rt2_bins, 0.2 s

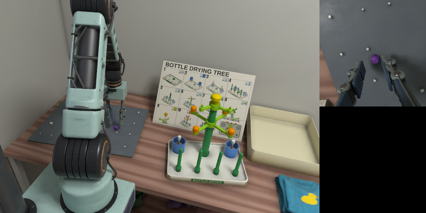R 469 121 67, -1 -1 -100, -17 99 -1, 34. Base. Camera -325 -262 747, 80 19 -57, 27 -96 5

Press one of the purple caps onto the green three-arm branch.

0 128 131 124 127 128 129 192 128 128 128
